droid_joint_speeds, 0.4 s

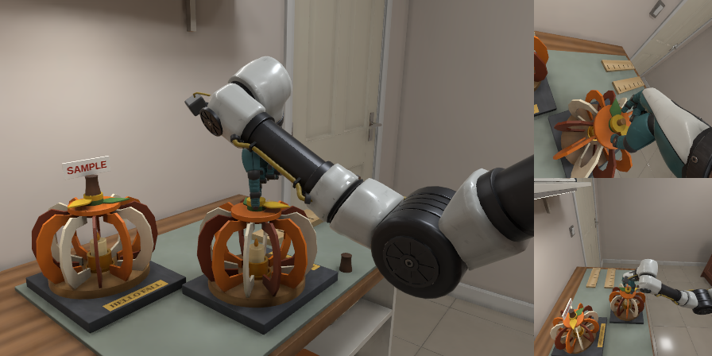R joints 42 16 78 -18 -98 49, 562 -441 199, 0 0 -100, 44 -90 0, 31, tips 15 15 125, 15 79 125, 6 44 73, -10 41 64, -22 40 57. Torso joints 449. Base. Camera 185 182 422, 48 -84 -25, -87 -50 1

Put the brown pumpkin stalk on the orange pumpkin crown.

[0.07, 0.01, 0.02, 0.00, -0.07, -0.04, 0.69, 0.000, 0.000, 0.000, 0.000, 0.000, 0.000, 0.000, 0.000, 0.000, 0.000, -0.002, 0.003, -0.001, 0.000, 0.005, 0.000, 0.000, 0.000, 0.000]
